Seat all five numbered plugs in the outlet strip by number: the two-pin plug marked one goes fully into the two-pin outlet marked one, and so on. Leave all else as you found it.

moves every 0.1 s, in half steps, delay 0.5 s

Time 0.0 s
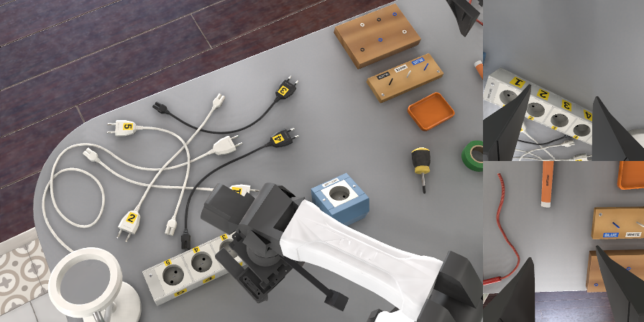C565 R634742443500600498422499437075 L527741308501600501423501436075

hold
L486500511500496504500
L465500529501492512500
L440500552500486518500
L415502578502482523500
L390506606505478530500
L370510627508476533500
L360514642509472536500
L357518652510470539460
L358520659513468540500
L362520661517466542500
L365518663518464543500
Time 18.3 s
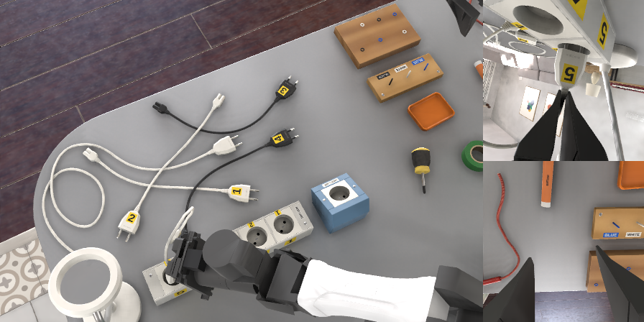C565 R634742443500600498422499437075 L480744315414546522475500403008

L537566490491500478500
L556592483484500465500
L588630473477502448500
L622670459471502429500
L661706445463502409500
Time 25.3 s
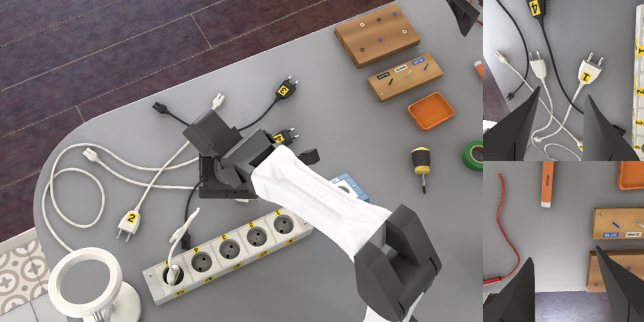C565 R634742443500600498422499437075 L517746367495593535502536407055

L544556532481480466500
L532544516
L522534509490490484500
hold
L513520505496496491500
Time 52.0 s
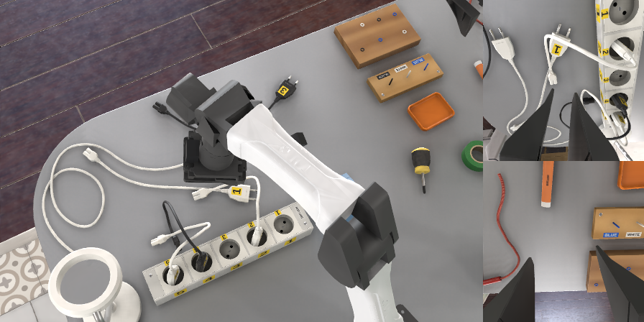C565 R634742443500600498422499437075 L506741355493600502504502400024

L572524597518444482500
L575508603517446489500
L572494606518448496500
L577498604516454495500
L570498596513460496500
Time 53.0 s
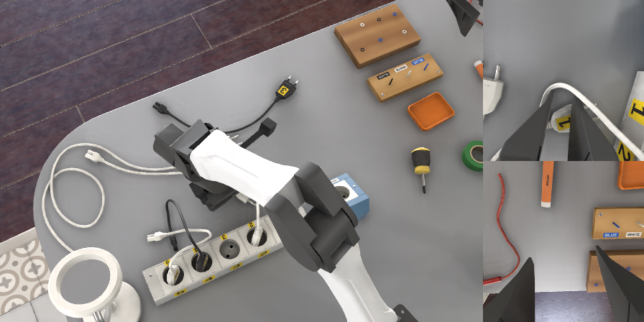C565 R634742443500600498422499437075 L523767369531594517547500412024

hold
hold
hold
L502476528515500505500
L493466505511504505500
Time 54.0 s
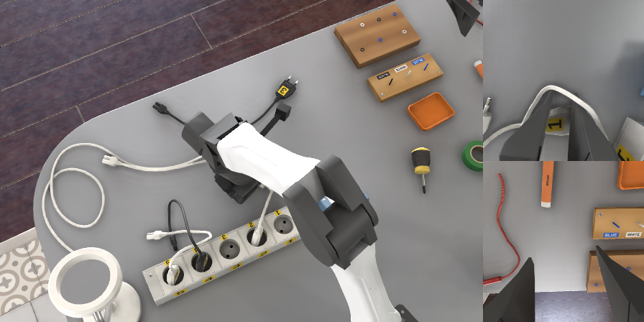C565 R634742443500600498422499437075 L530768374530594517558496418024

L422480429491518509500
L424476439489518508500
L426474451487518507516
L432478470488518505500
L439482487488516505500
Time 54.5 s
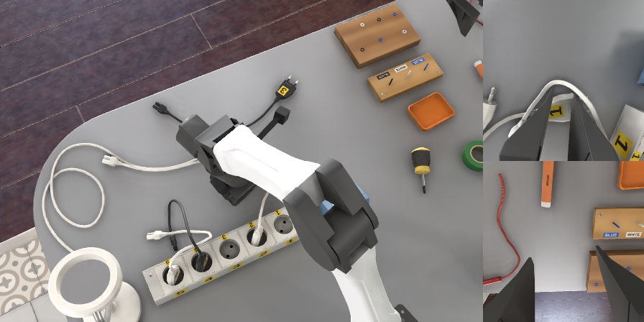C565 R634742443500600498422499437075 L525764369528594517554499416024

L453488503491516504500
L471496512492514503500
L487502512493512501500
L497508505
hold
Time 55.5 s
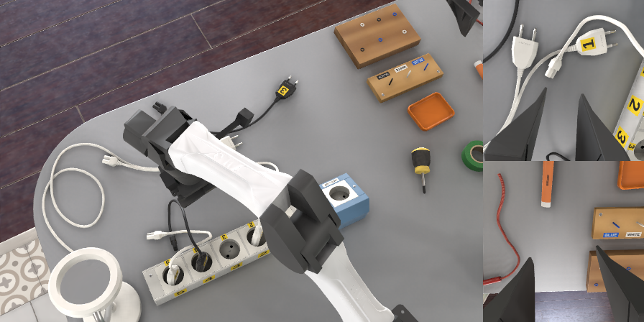C565 R634742443500600498422499437075 L505756366520597513544503410040

L511544528491546504500
L509552536493546505500
L509566531493540505500
L511576519492532503500
L513572502
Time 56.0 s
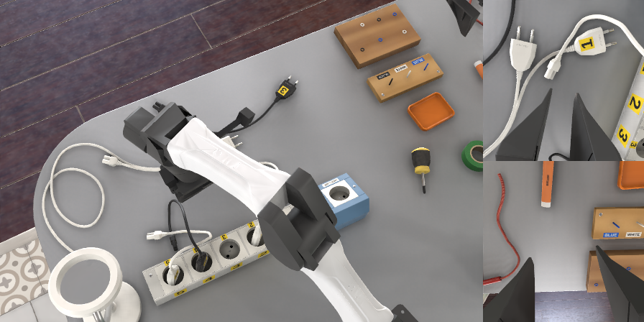C565 R634742443500600498422499437075 L505757366520597510539502408028

L507562495494514499500
L505552491
L505544491494506499500
hold
hold
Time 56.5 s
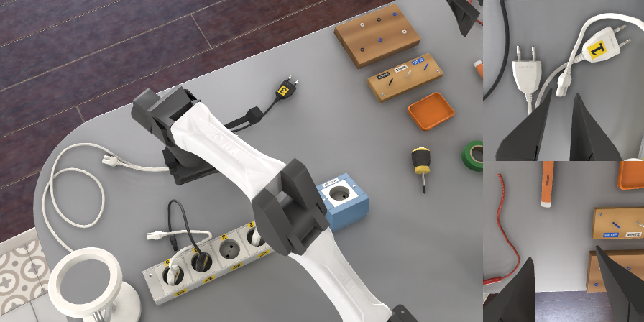C565 R634742443500600498422499437075 L507764372519598504519500402028

hold
L502524496496504498472
hold
hold
hold
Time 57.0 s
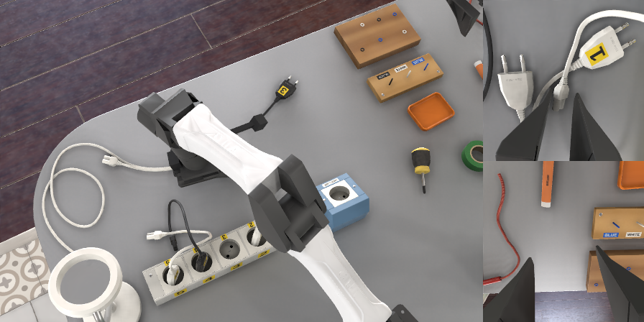C565 R634742443500600498422499437075 L508769372519598502516499401028

hold
hold
L500490500495498504500
L498458504497494510500
L502440510497494514500
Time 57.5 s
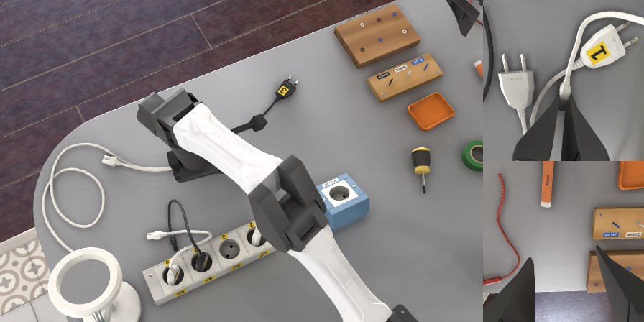C565 R634742443500600498422499437075 L508769372519598502516499401010

L511428517497498519500
L528422528500514522500
L547426540502530526500
L565452549500544522500
L577484555496556521500
L577506564499562520500
L571520568502562519500
L565540553500556513500
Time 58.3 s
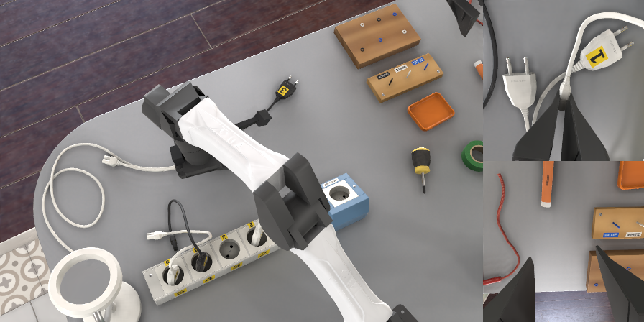C565 R634742443500600498422499437075 L510764374514599500514498401010

L557558538496548507500
L544566524494534499500
L534564513495524493500
L521556504
L512544499
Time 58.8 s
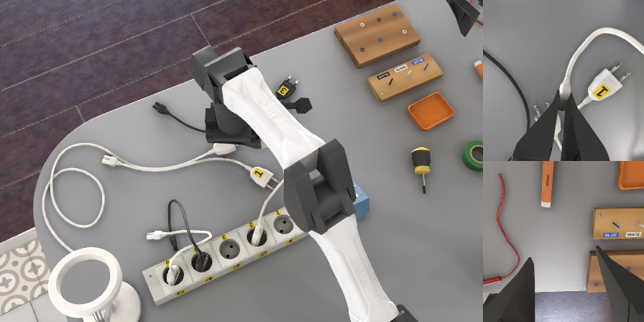C565 R634742443500600498422499437075 L524762384504600499485499401010

hold
hold
L507526499
hold
L504524500497500496532
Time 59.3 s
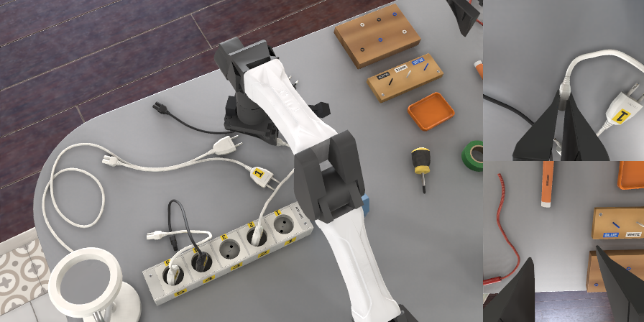C565 R634742443500600498422499437075 L530768387504600496471498404010

L500512500499500497500
L496494500500498500500
L497466501506500496500
L498438499511502492500
L492424489517500484500
L481416472521498477500
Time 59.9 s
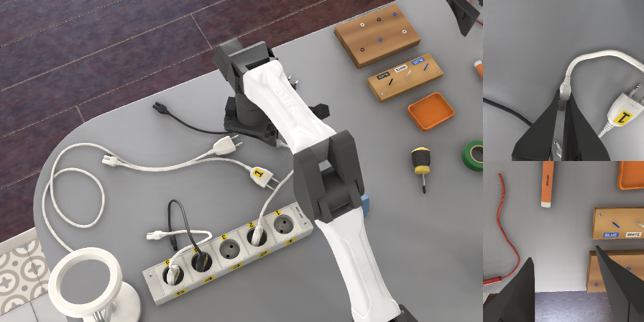C565 R634742443500600498422499437075 L530769387504600496470498405032

L458422450520490470500
L440436429520484465500
L442474416511480461500
L454514414503482459500
L476530427498486463500
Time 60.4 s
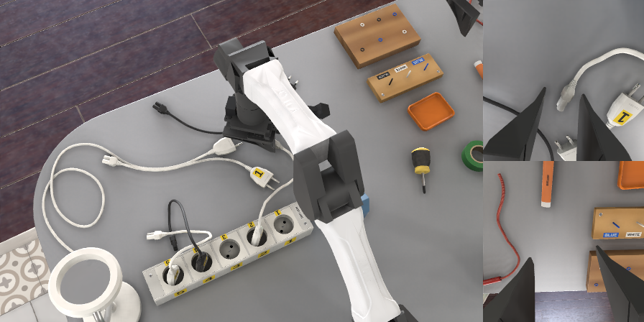C565 R634742443500600498422499437075 L530766387507600498470500405042

L495530448498492470500
L503522468498496477500
L509516482
hold
hold
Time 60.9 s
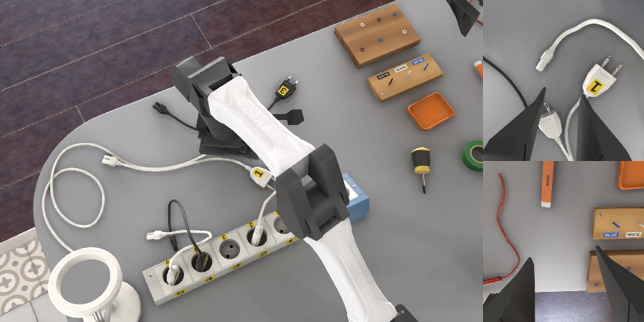C565 R634742443500600498422499437075 L518761376522597506482510402042

hold
L512516490497500489500
hold
hold
L500526504499496493500
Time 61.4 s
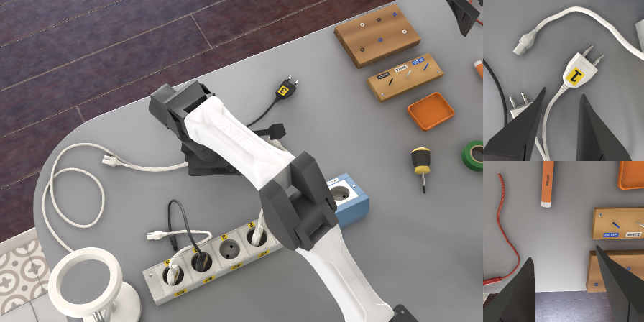C565 R634742443500600498422499437075 L517762371529595508486512402042

L493534514500494496500
L495548513497492492500
L500560509496492491500
L502558505496494491500
L503548504
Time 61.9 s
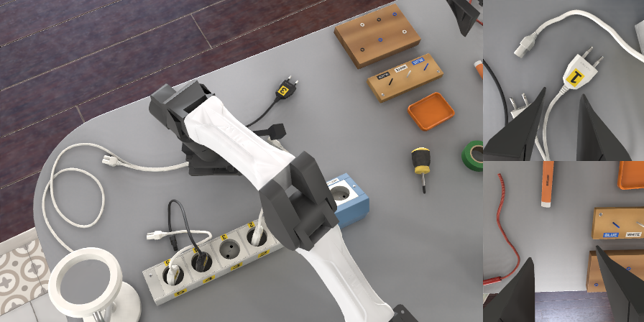C565 R634742443500600498422499437075 L517762371530595508486513402042

L504540502
L505532498498496495479
L507514504501498498500
L508496511504498500483
L511490514506500501500
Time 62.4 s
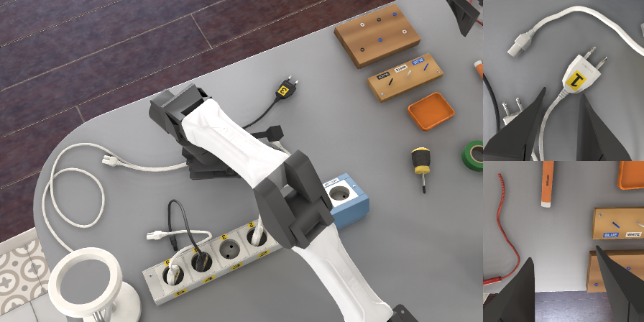C565 R634742443500600498422499437075 L517767372532595506488511401042

L512490515
L511496514
L511504514
hold
hold
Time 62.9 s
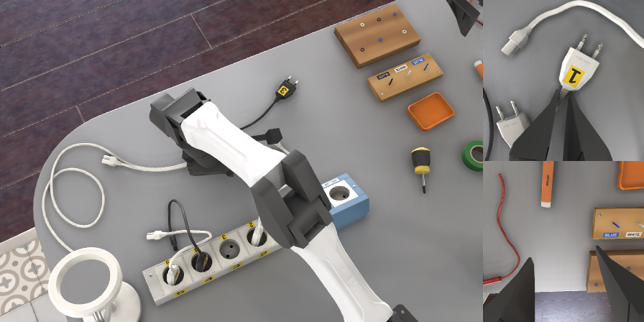C565 R634742443500600498422499437075 L517769372532595506488510401014

hold
L511504514503498499486
hold
L509504513
hold
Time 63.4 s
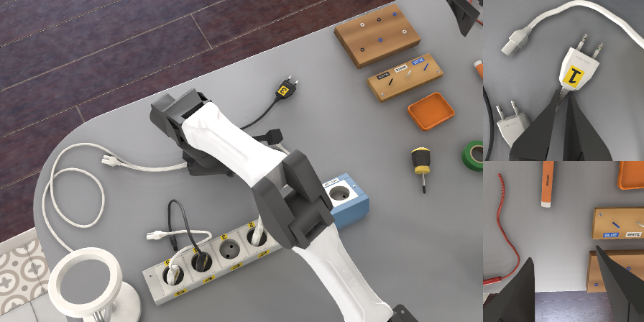C565 R634742443500600498422499437075 L518769372531595507487511401014

hold
hold
L492472507508500502500
L478440504512498508500
L466412501514494516500
L459386501516492531500
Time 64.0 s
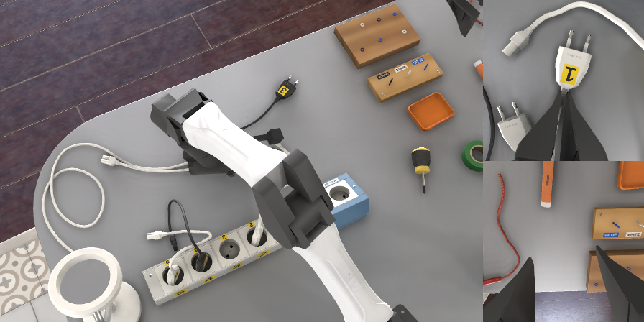C565 R634742443500600498422499437075 L518769372532595507488511401007

L464356504519500555500
L473334504520510580500
L490328497520520598500
L505338487517526607500
L516356477513526612500
L515372465513522612500
L511388452514516613500
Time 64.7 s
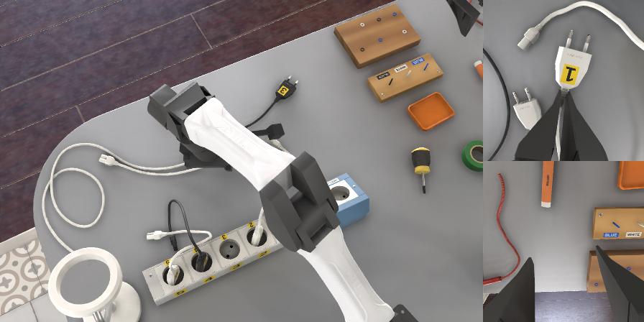C565 R634742443500600498422499437075 L514756373519597513487516402007

L511400443516510614500
L518420435520506611500
L523440429522502608500
L521462423526496603500
L517478419531490599500
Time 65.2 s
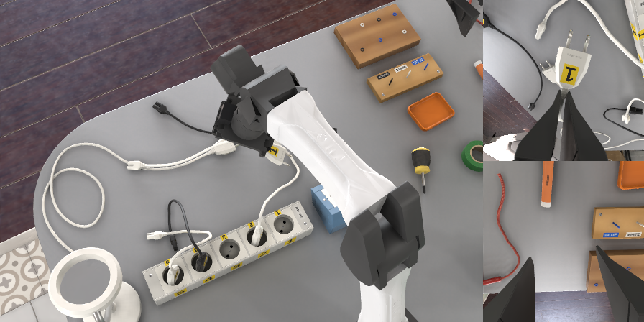C565 R634742443500600498422499437075 L521732368470593524464512407007

L512488419540484592500
L510494422549482584500
L503506432552480569500
L497522445551482553500
L489540465540484536500
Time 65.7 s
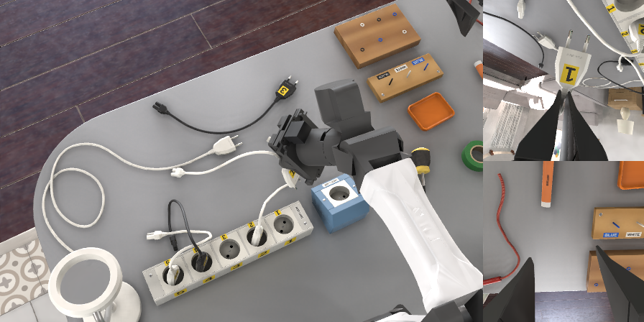C565 R634742443500600498422499437075 L530726354432564535454499411007

L485556481525488522500
L486554493
L491544500510494507500
L492530503
L493518501505496503500
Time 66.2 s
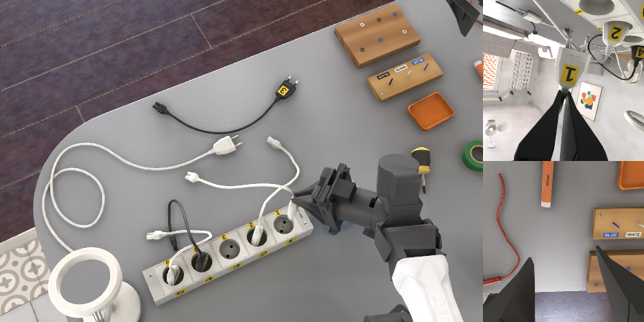C565 R634742443500600498422499437075 L534733341414530541458501409007

hold
hold
hold
hold
hold
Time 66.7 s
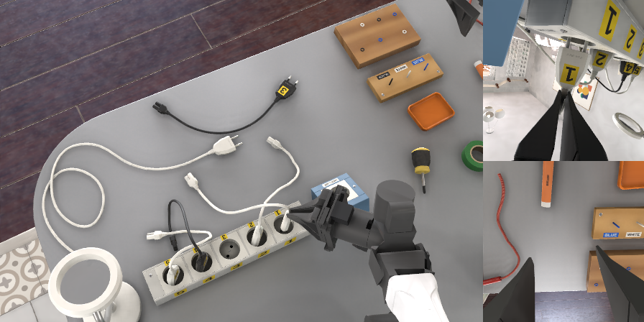C565 R634742443500600498422499437075 L533742340412525540460502408007

hold
hold
hold
hold
hold
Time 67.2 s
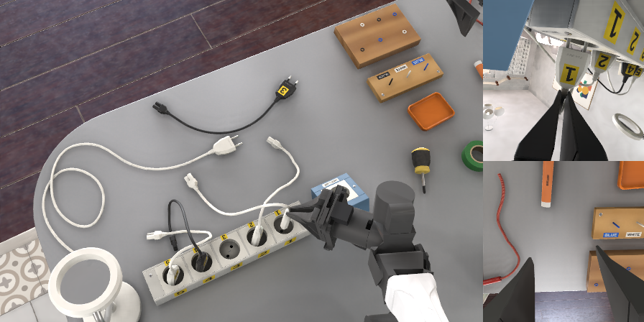C565 R634742443500600498422499437075 L533742340412524540460504408007

hold
hold
L494506495
L491506491499496502500
L489508490499494502500
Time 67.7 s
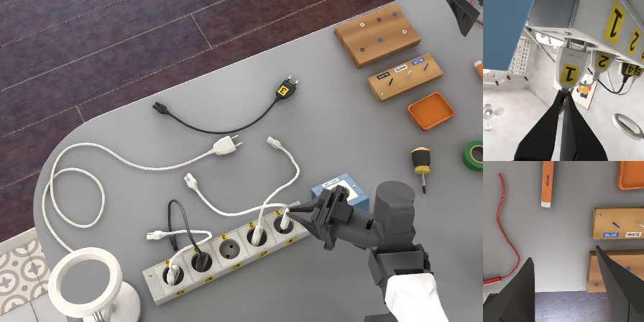C565 R634742443500600498422499437075 L533742340412524540460504408007

hold
L491508491
hold
hold
hold
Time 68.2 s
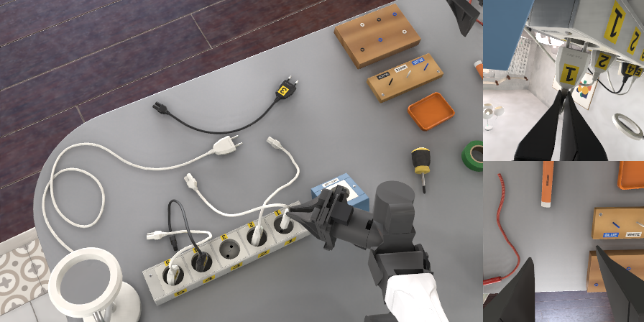C565 R634742443500600498422499437075 L532742340411524539460504408007

hold
L496508494
hold
L495510493
L495510493
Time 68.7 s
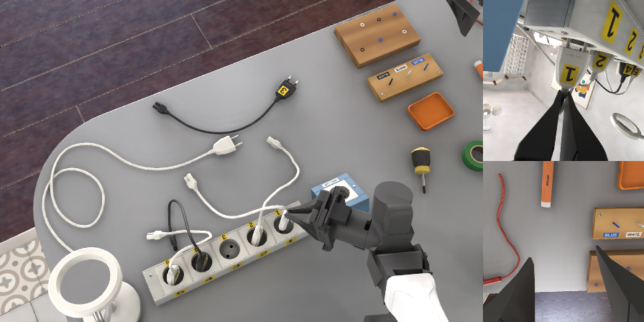C565 R634742443500600498422499437075 L532742340411524539461504408007

L497512496500498500500
L498514499501500498500
L499516502504500497500
L500520500502500496500
L501530498498502495500
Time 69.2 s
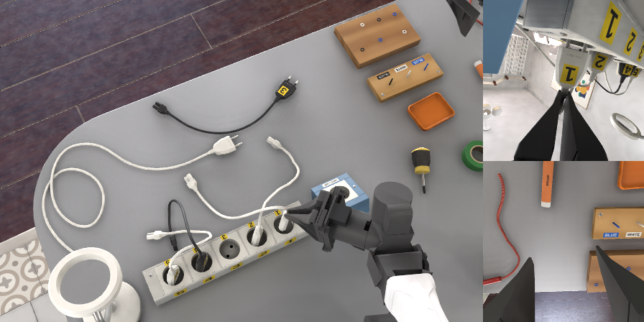C565 R634742443500600498422499437075 L532743339411524539461504408008

L505538496494502495500
L503536495494502495500
hold
L504532493
hold
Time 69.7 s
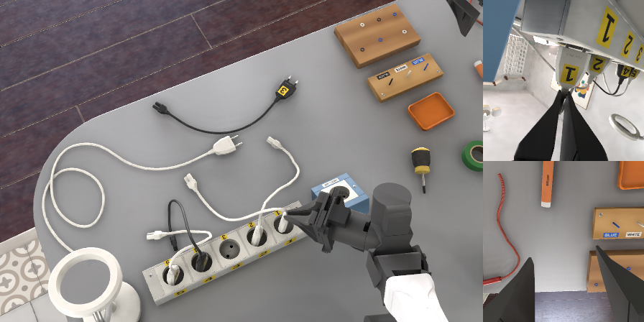C565 R634742443500600498422499437075 L532744339411525538461504408008

L505532491
L507542486485504495500
L512558477474508494500
L516584463460510491500
L523614447446514486500
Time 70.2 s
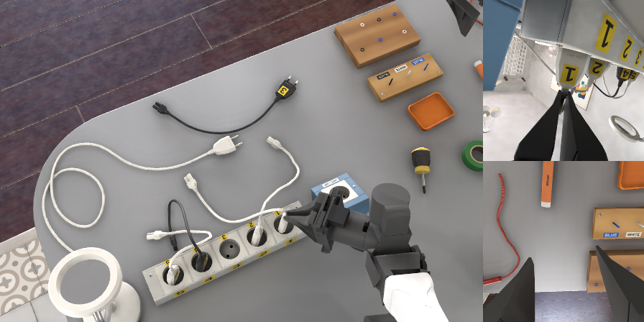C565 R634742443500600498422499437075 L532745340411525538461504408008

L528640427432516483500
L532664402419520479500
L541694366397524472500
L547716333380528466500
L550722323374528465500
L547708329378526467500
L530654380408520478500
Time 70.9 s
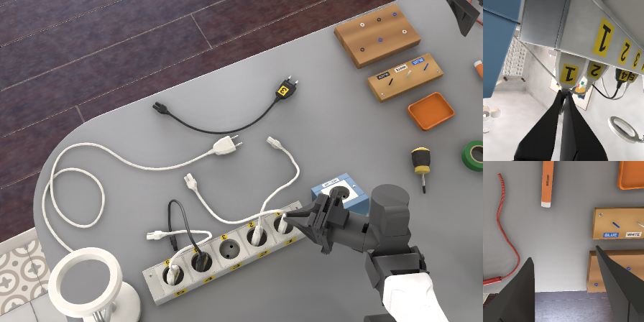C565 R634742443500600498422499437075 L533748340412527539460502408007

L510596436445510490500
L497530480482500500500
L487470516514492507500
L485444526529488508500
L486438527534488508500
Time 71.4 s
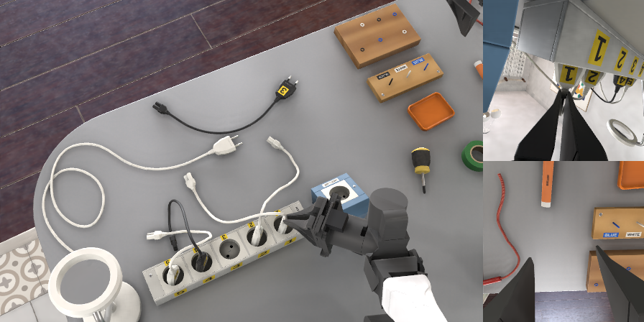C565 R634742443500600498422499437075 L533751339413528539459502409007

L494464517522494505500
L500494509506500501500
L502502505502500501500
hold
hold
L498500504502500501517
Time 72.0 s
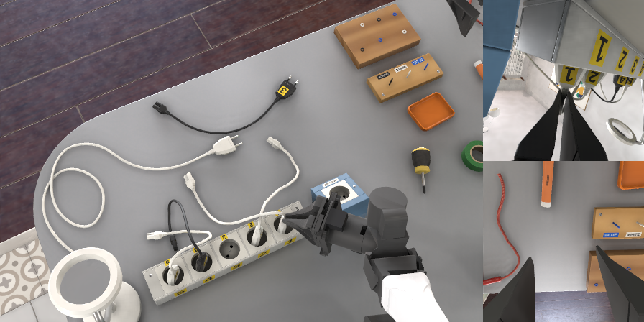C565 R634742443500600498422499437075 L531748339411524538462504408007

L497498501502498501500
L502496487500494500500
L510492476496492498500
L524486467494494499500
L536478465490498497500
L543466477488508492500
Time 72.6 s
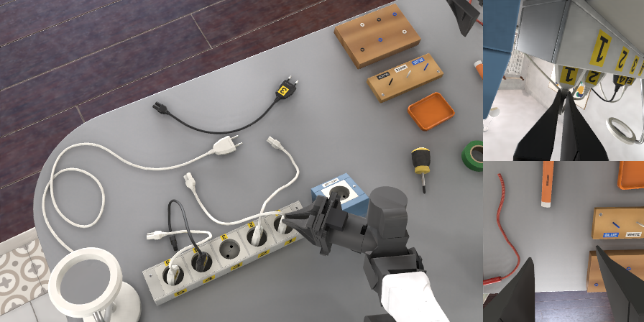C565 R634742443500600498422499437075 L532748339411524537462504407024

L538460488485514486500
L497456483487506482500
L455462475489496483500
L433496468484492483500
L429530464478490486500
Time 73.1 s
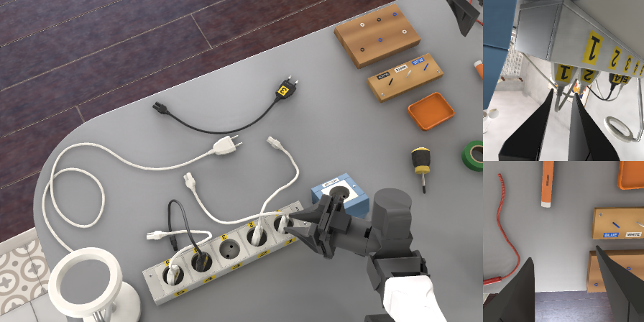C565 R634742443500600498422499437075 L535747338411526538462504408024

L447544475479498489500
L466544492484504492500
L479538501489506495500
hold
L495518506
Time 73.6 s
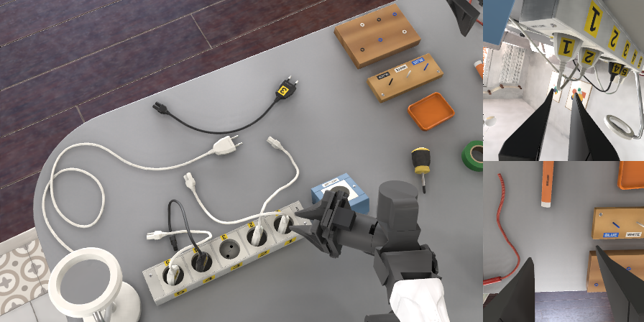C565 R634742443500600498422499437075 L531741334412533533466503406024

hold
hold
hold
L490512511500504500500
L480514517502506501500
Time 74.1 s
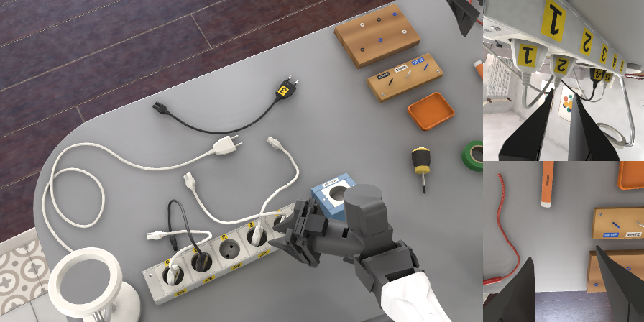C565 R634742443500600498422499437075 L525746330413540528468496405024

L472518519
L467522517500504500500
L470520514
L476516512
L484514510502504501500
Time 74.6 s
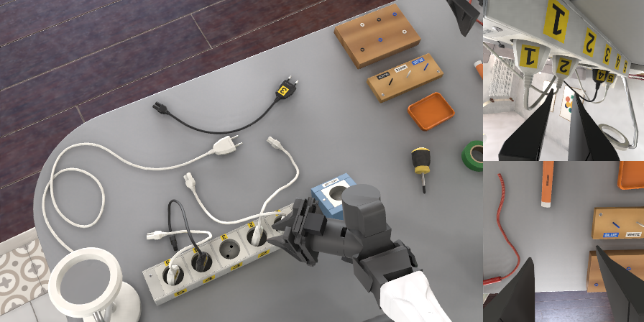C565 R634742443500600498422499437075 L524746331413539529467496406024

hold
L495510506500502500500
hold
hold
L498508504500502500476
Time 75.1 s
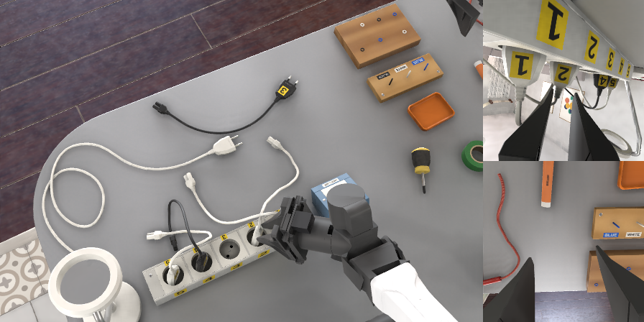C565 R634742443500600498422499437075 L519748333413539529467496406024

hold
hold
hold
hold
hold
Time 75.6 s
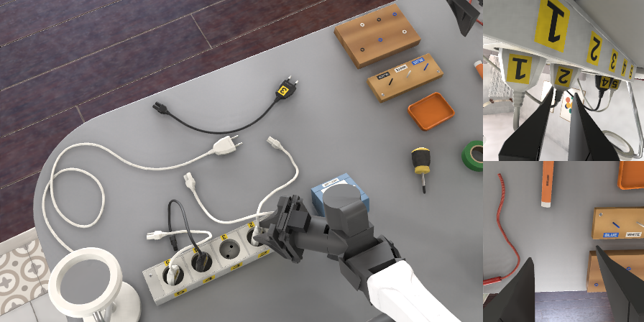C565 R634742443500600498422499437075 L519749333413539529467496406023

hold
hold
hold
L519552472481504484500
L541596442462506469500
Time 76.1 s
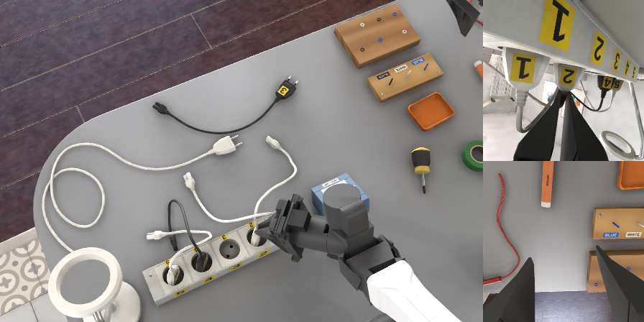C565 R634742443500600498422499437075 L519749334413539530466497406008

L571640406439510453500
L601680368417512438500
L622706331399514426500
L638724303385516417500
L638720296384516419500
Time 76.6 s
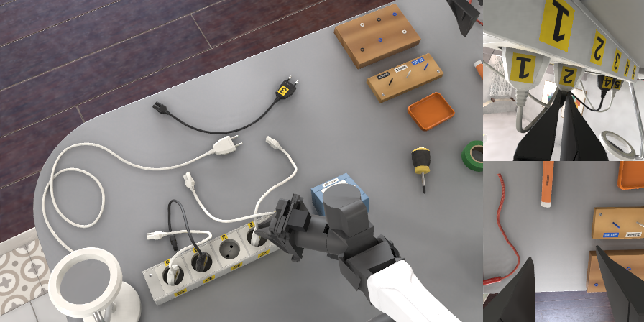C565 R634742443500600498422499437075 L519749334413539530466497406008

L629706308391516424500
L588650367422510447500
L545588429456506471500
L517530471483500489500
L496486500503498504500
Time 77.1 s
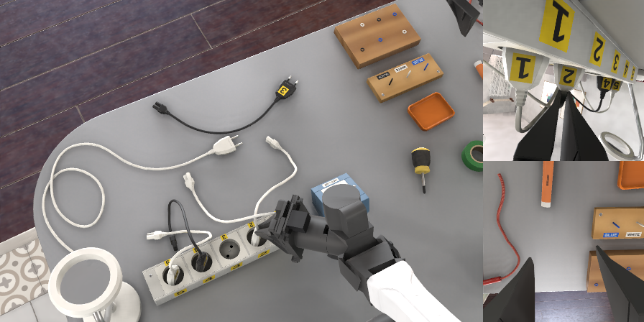C565 R634742443500600498422499437075 L520751334415542531465497406008

L493482505506498505500
L493488505
L496492503502498501500
hold
hold
L498496504500500500516
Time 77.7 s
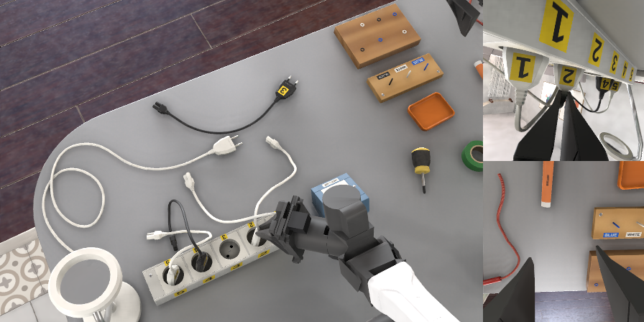C565 R634742443500600498422499437075 L519749334413540530466498406008

L502496501
L513492488496494498500
L526488475494490495500
L548476473496494491500
L568456485505498487500
L578426524517504471500
L583406562529508452500
L570402601534500430500
L556416632535490410508
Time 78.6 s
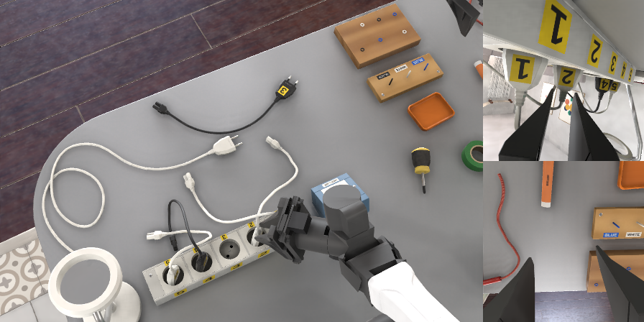C565 R634742443500600498422499437075 L521750333414542530466497406024

L549460655529480391500
L543510666520470378500
L540554664512460367500
L542580660507452362500
L540588660506444361500
